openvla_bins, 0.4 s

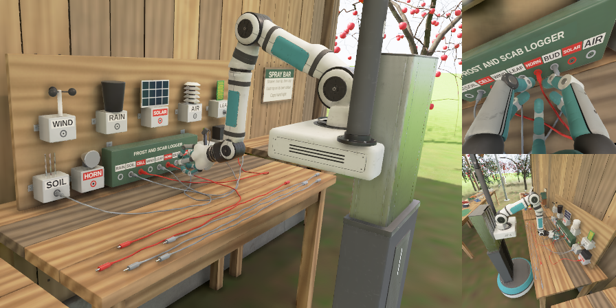R -184 31 1570, -76 19 63, 41 89 22, 34, tips 0 -24 147, 22 -7 147, 17 23 148, -14 18 146, -25 -8 147. Base. Camera 514, 6 -97 -25

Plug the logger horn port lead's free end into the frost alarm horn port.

146 118 50 125 112 60 49 128 129 128 128 128 128 126 126 127 128 128 128 128 128 128 128 128 128
